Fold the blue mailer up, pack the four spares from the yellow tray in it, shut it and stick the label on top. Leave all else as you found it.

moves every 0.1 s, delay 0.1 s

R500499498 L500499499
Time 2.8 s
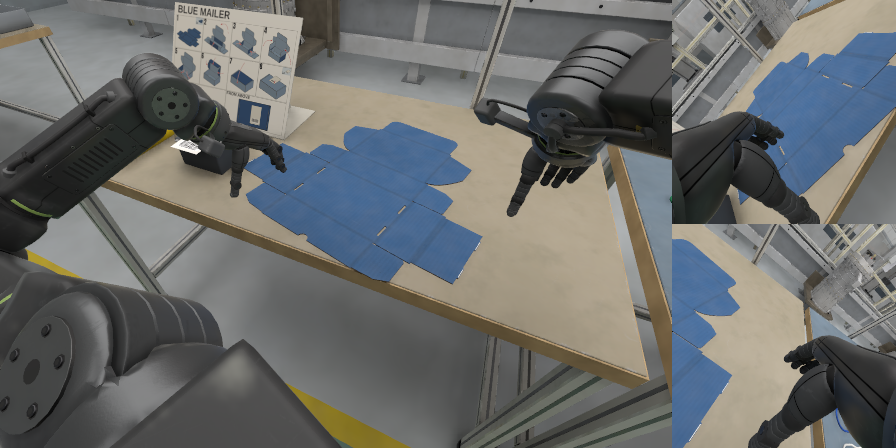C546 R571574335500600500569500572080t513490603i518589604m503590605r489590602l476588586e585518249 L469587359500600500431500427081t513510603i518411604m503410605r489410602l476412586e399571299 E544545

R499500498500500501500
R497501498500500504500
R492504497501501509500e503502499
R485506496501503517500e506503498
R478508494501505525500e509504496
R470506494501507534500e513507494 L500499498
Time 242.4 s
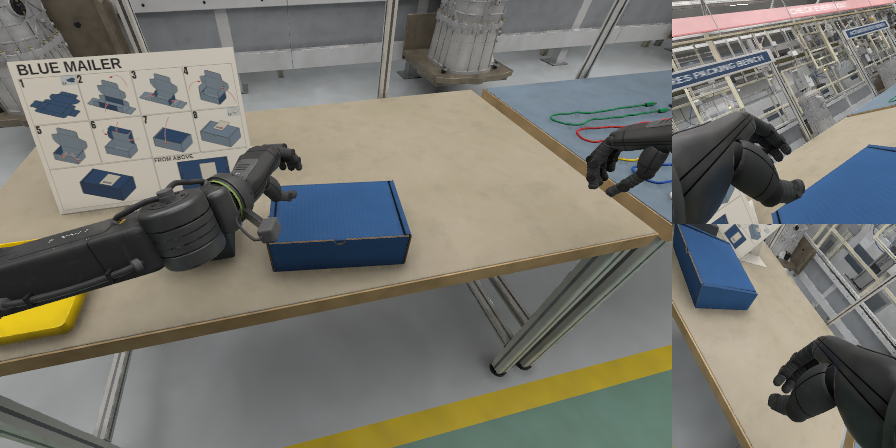C545 R601574341499600501443499582009t513529604i517550605m504550605r489551602l477552592e629551253 L486578349541572556491564424031t513482604i517439605m503439605r489439602l477437592e394573283 E500545

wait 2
B499500504
B497500516
B493499534
B490499550
B487499562
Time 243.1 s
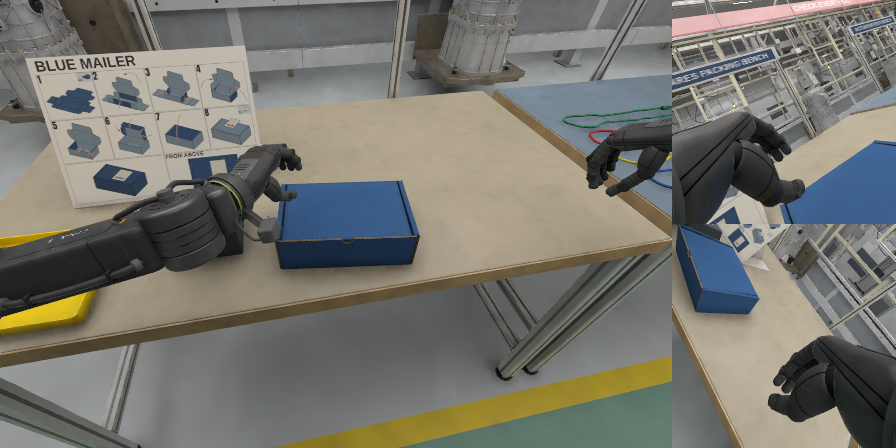C545 R601574341499600501443499582009t513529604i517550605m504550605r489551602l477552592e629551252 L486578349541572555491564424031t513482604i517439605m503439605r489439602l477437592e394573282 E500545

B486499568
B486498569
B488499564
B490499553
B492499538
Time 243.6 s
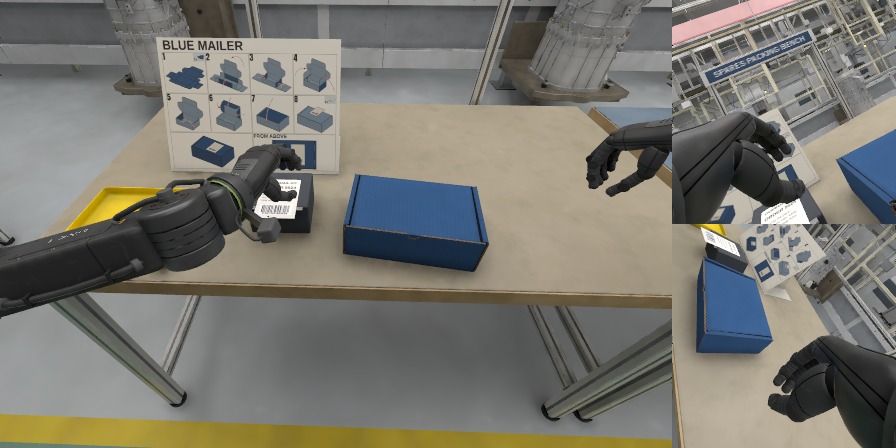C545 R601574341499600501443499582009t513529604i517550605m504550605r489551602l477552592e629551253 L486578349542572556491564424031t513482604i517439605m503439605r489439602l477437592e394573283 E500545

B496500520
hold
hold
hold
hold
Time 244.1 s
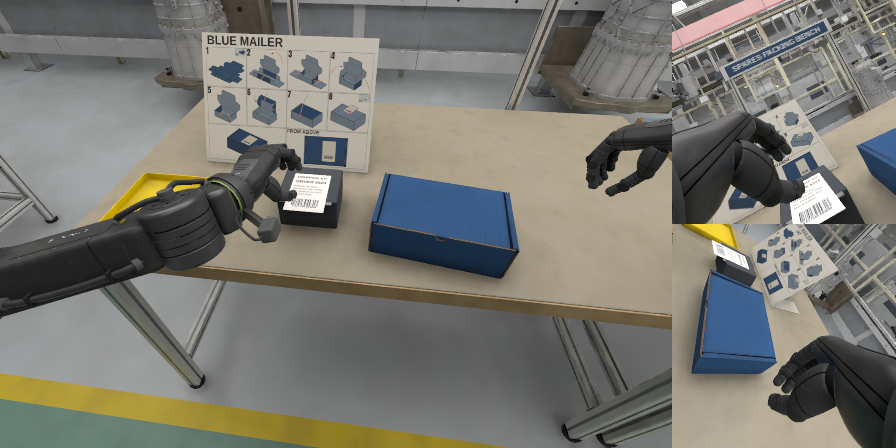C545 R601574341499600501443499582009t513529604i517550605m504550605r489551602l477552592e629551253 L486578349541572556491564424031t513482604i517439605m503439605r489439602l477437592e394573283 E500545

hold
hold
hold
L499516500505500499500
L499533501509500499500
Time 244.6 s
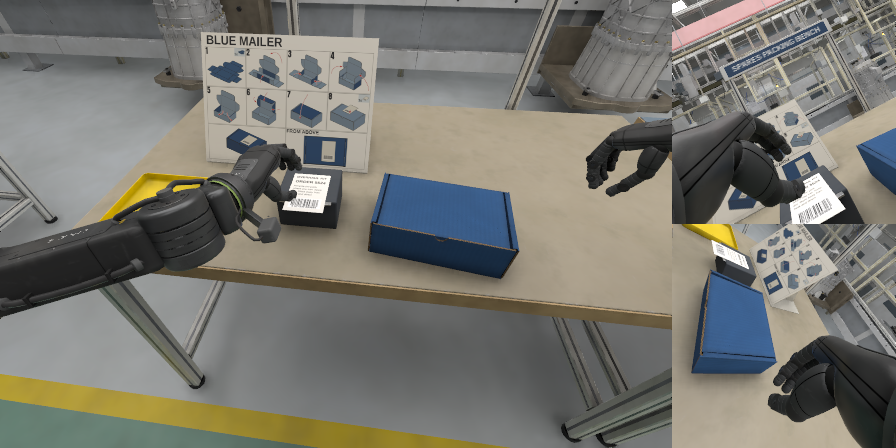C545 R601574341499600501443499582009t513529604i517550605m504550605r489551602l477552592e629551253 L486578349541572556491564424031t513482604i517439605m503439605r489439602l477437592e394573283 E500545

L499548501513500498500
L500553502514500498500e505544482
L500550505513500498500e508540484
L501542509511500499500e510533489
L502529515e512523497
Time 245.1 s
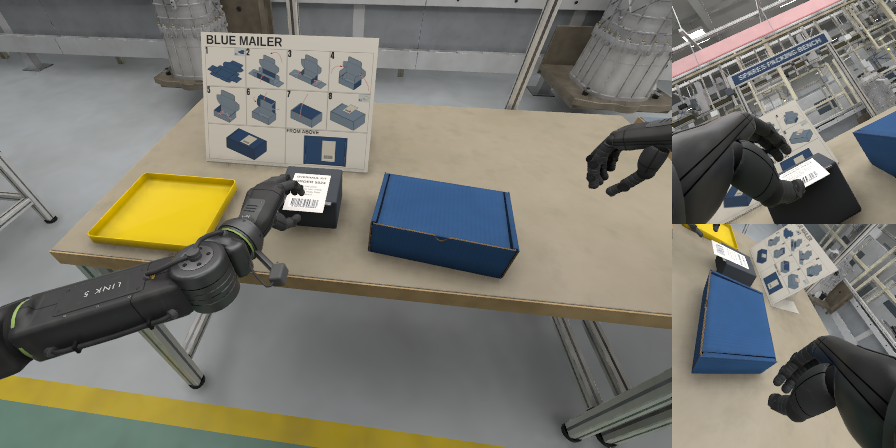C545 R601574341499600501443499582009t513529604i517550605m504550605r489551602l477552592e629551253 L486594351543561566492576435031t513482604i517439605m503439605r489439602l477437592e395586277 E500545

L502518519504500500500e512514503
L502508521e511506508
L502503519e510502509
L501500513
hold
